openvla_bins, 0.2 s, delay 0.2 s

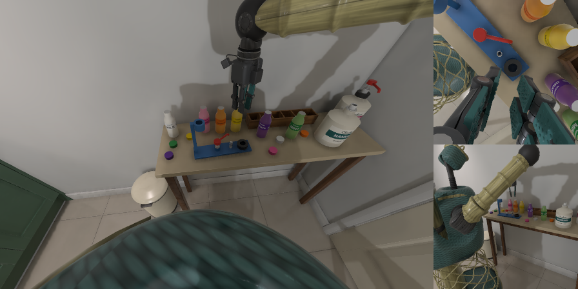R 90 -144 519, 1 67 74, 75 -49 44, 24. Base. Camera 536, 0 -66 -75

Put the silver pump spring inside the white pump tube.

126 152 155 128 127 127 55 128 128 128
